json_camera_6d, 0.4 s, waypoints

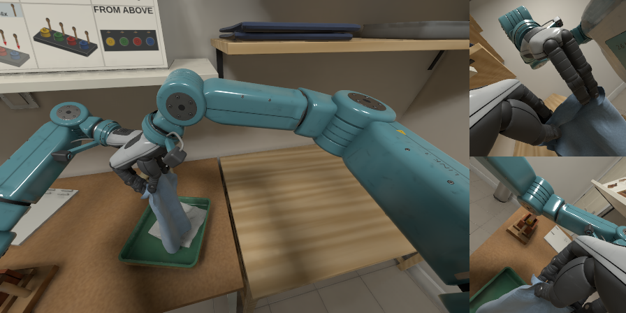R -193 69 340, -6 79 61, -100 -4 -5, 0, tips 15 36 124, 20 48 125, 4 47 125. L -188 32 406, 50 76 41, -86 39 32, 0, tips 16 -38 126, 21 -53 126, 5 -49 126. Base. Head -12 38. Camera 553, 0 -79 -62
{"right": {"position": [-0.193, 0.069, 0.340], "rotation": [0.018, 0.613, -0.790, -0.998, -0.040, -0.053], "gripper": 0.000, "thumb": [0.015, 0.036, 0.124], "index": [0.020, 0.048, 0.125], "middle": [0.004, 0.047, 0.125]}, "left": {"position": [-0.188, 0.032, 0.406], "rotation": [-0.081, 0.511, -0.856, -0.862, 0.395, 0.318], "gripper": 0.000, "thumb": [0.016, -0.038, 0.126], "index": [0.021, -0.053, 0.126], "middle": [0.005, -0.049, 0.126]}, "base": [0.000, 0.000, 0.000], "head": [-0.209, 0.664]}

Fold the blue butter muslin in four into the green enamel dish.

{"right": {"position": [-0.189, 0.067, 0.344], "rotation": [-0.042, 0.615, -0.788, -0.998, -0.070, -0.002], "gripper": 0.000, "thumb": [0.019, 0.065, 0.111], "index": [0.019, 0.031, 0.115], "middle": [0.005, 0.037, 0.119]}, "left": {"position": [-0.184, 0.021, 0.408], "rotation": [-0.075, 0.586, -0.807, -0.828, 0.414, 0.377], "gripper": 0.000, "thumb": [0.019, -0.073, 0.109], "index": [0.019, -0.030, 0.115], "middle": [0.005, -0.037, 0.119]}, "base": [0.000, 0.000, 0.000], "head": [-0.212, 0.664]}
